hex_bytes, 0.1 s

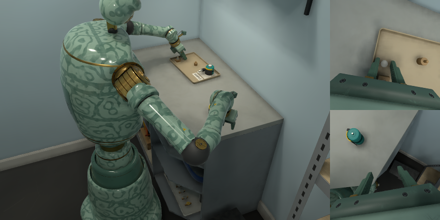R 239 911 1027, 18 91 37, 90 0 -44, 69. L 97 990 1783, 42 89 20, 44 -1 -90, 30. Base. Camera 1790, -2 63 78, 100 2 0

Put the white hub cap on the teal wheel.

8008008008008008005F6800800800800800800B99800800800
